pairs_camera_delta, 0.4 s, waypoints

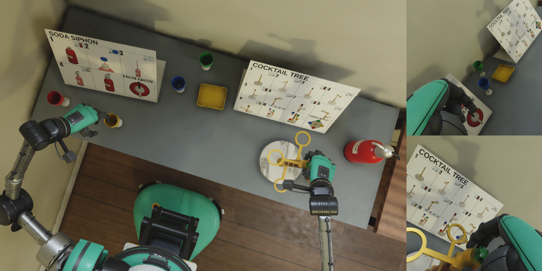R 344 97 1048, -1 6 100, 37 -93 6, 24, tips 14 27 124, 24 66 125, 6 66 124, -10 40 59, -21 40 53. L -328 -29 1014, 14 20 97, -67 74 -5, 25, tips 15 -20 124, 15 -74 125, 7 -44 74, -10 -40 66, -21 -39 59. Base. Camera 1414, 1 -6 -100

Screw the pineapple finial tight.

R: position x=+1 y=+0 z=+0 rotation rx=-0.5 ry=+2.9 rz=+54.3 grip=-14 thumb thumb_x=+2 thumb_y=+16 thumb_z=-4 index index_x=-1 index_y=-7 index_z=-1 middle middle_x=+0 middle_y=-6 middle_z=-2 ring ring_x=+0 ring_y=+1 ring_z=-2 little little_x=+0 little_y=+1 little_z=-2 | L: position x=+0 y=-1 z=+0 rotation rx=-0.1 ry=-0.2 rz=+0.0 grip=+1 thumb thumb_x=+0 thumb_y=+0 thumb_z=+0 index index_x=+0 index_y=+1 index_z=+0 middle middle_x=+0 middle_y=+1 middle_z=-1 ring ring_x=+0 ring_y=+0 ring_z=-1 little little_x=+0 little_y=+0 little_z=+0 | base forward=+0 left=+0 turn_left=+0.0
